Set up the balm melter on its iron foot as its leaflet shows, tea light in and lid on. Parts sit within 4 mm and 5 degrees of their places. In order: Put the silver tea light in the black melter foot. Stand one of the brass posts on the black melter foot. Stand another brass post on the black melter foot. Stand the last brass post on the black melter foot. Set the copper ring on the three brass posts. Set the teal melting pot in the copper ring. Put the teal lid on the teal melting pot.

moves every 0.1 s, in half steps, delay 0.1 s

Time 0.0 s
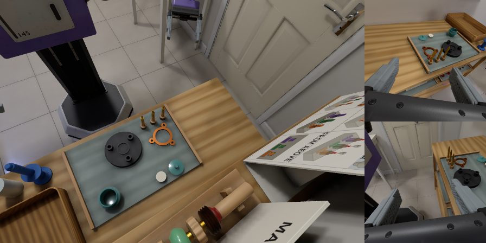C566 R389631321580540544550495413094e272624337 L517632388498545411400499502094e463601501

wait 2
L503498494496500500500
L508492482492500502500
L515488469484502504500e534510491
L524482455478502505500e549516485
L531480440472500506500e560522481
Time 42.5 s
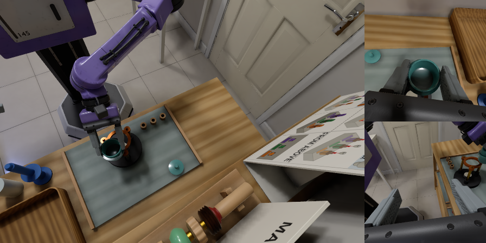C566 R389631321580540544550495413094e272624337 L466647290522568430405500470057e500594394

L503508551
hold
hold
L502500504
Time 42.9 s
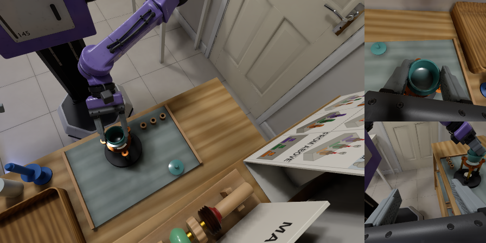C566 R389631321580540544550495413094e272624337 L466648298520568430404500472057e505594403

hold
hold
L500506500
L500514500
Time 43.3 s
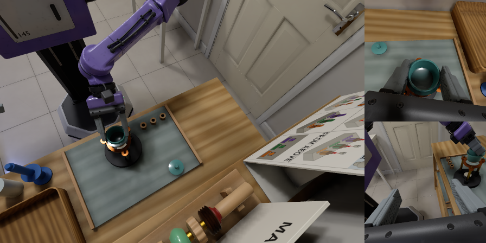C566 R389631321580540544550495413094e272624337 L467648298520568430404500472057e505594403

L500524500
L500530500
L498538501
L498544501
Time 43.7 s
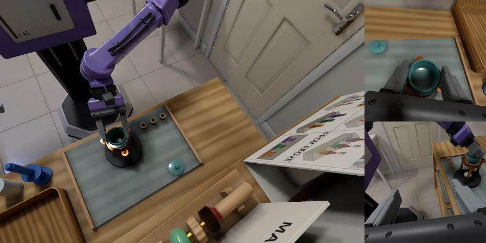C566 R389631321580540544550495413094e272624337 L467651298520568430404500472057e505596402

L500542500
L501536502
L501522502
hold
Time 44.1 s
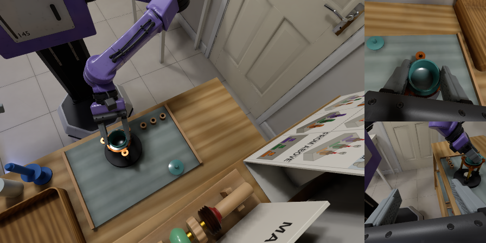C566 R389631321580540544550495413094e272624337 L467658298520568430404500472057e505598401

hold
hold
L500502500
hold
L500502500500500500513
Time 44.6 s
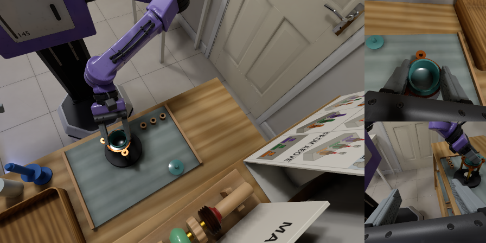C566 R389631321580540544550495413094e272624337 L467658298521568430404500472057e505599401

hold
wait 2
L500498500
L500486500
L506474499
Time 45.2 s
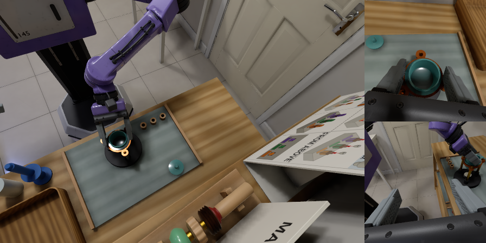C566 R389631321580540544550495413094e272624337 L467659298520568430404500472070e505599401

L534462491
L567460482497498499486
L606466472497496499500
L628476467496496497500
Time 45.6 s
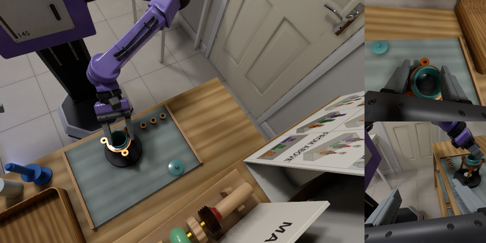C566 R388631321580540544550495413094e272624337 L472653297521568429404500472056e506598403

L640488465496494497500
L642500464495494498500
L638522466495494498500
L630548468495494498500
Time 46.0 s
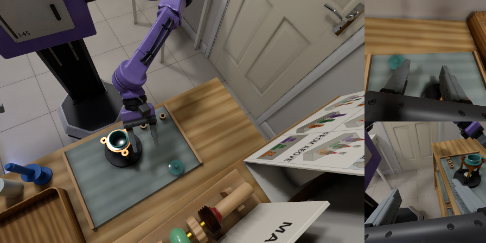C566 R389631321580540544550495413094e272624337 L493652291523566429405500469056e508599407

L613580473495494498500
L592604477495494498500
L575618482494494497500
L560618485
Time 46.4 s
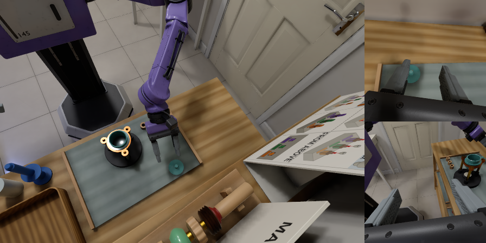C566 R389631321580540544550495413094e272624337 L510663286526564428406500466056e509606407

L544598490
L530572493497498499500
L516544496
hold
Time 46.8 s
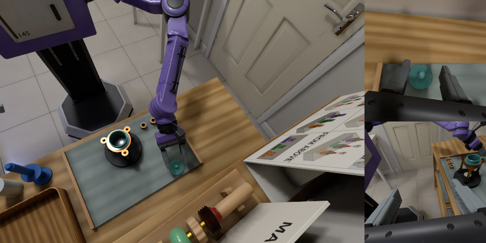C566 R389631321580540544550495413094e272624337 L517678284528563427407500464056e509614403

hold
L500502500
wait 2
L503506496
L504514491
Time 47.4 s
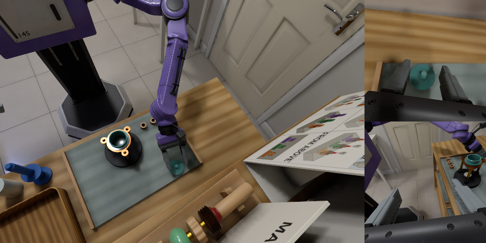C566 R389631321580540544550495413094e272624337 L518680284528562427407500464056e508616403

L503526489
L503536489500500500469
L503534494
L501528497
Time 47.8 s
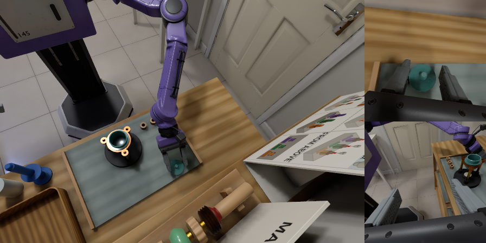C566 R389631321580540544550495413094e272624337 L518682283528562427407500464055e508618401

hold
L500508500
hold
L500502500500500500475
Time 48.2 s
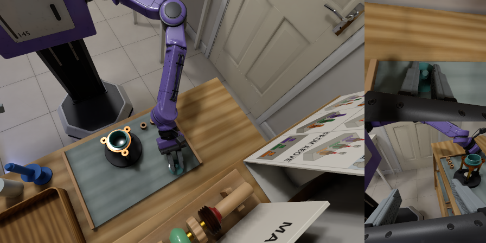C566 R389631321580540544550495413094e272624337 L518686283528562427407500464025e507620400

hold
hold
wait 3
L498488501
L495470503
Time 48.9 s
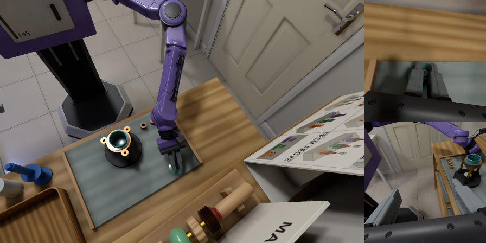C566 R389631321580540544550495413094e272624337 L518686282528562427407500464014e507620400

L479440507500502500500
L461414512
L441394516500504500500
L429384520500504500500
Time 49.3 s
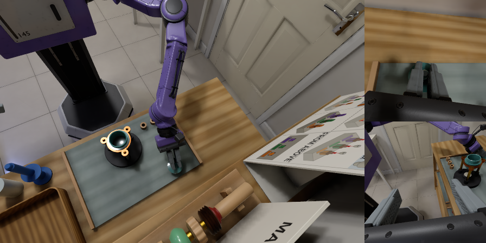C566 R389631321580540544550495413094e272624337 L516680283528562427407500464014e508616402

L418382524500506500500
L411388528e504450525
L396400531500506500500
L387414534500506500500
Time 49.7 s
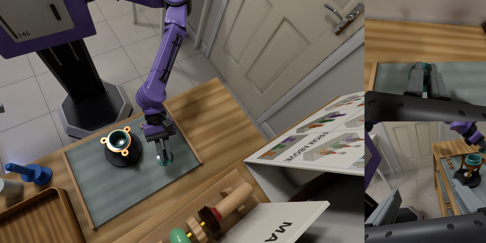C566 R389631321580540544550495414094e272624337 L505662287526562426406500467014e509607406

L374430536500506500500
L366448538500506500500
L366466538
L372482537500504500500
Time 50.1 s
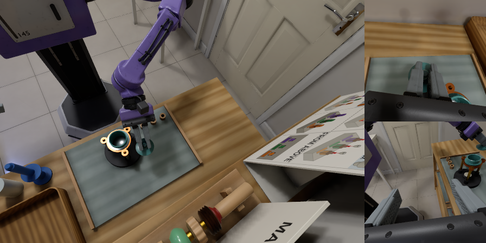C566 R389631321580540544550495414094e272623337 L487651292524562425405500469014e509601408

L396494531
L424500523500504500500
L455502513
hold
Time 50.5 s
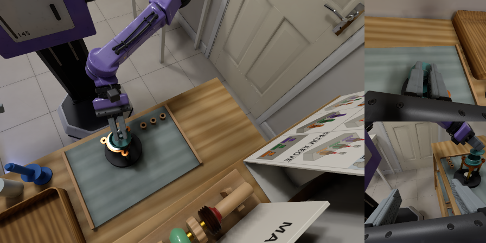C566 R389631321580540544550495414094e272623337 L470648298523562425404500471014e507597405

hold
hold
hold
L498508501
L498516501
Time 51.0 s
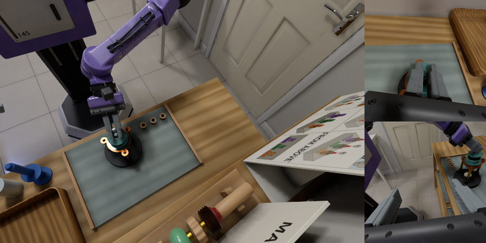C566 R389631321580540544550495413094e272624337 L467649299522562425404500472014e506597404

L498522501
L500522500
L500520500
L501518502
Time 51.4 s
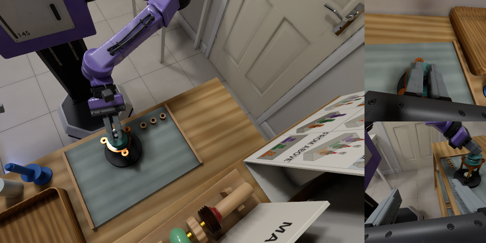C566 R389631321580540544550495413094e272624337 L467651299522562425404500472014e506598403

hold
hold
hold
L500504500
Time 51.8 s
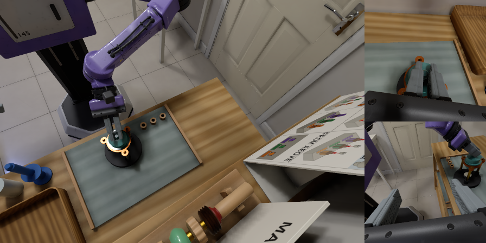C566 R389631321580540544550495413094e272623337 L467653299522562425404500472014e506599403

hold
hold
L500504500501500502516
hold
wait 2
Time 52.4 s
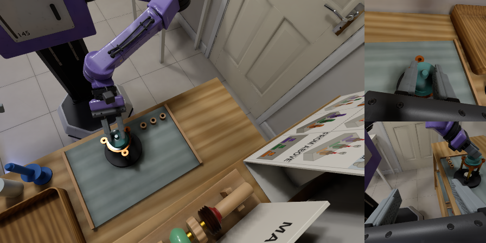C566 R389631321580540544550495413094e272624337 L466653299522562425404500472030e506599403

L499496503
L498484508
L494466522
L488442541
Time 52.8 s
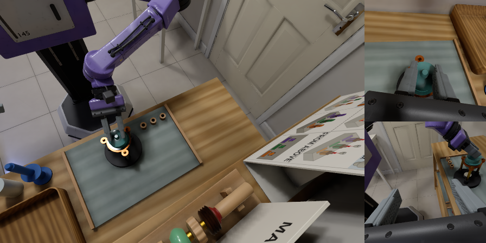C566 R389631321580540544550495413094e272624337 L466653299522562425404500472030e506599403

L481424562500498500540
L476412581500500500540
L472410590500500500540
L471412593502500499531
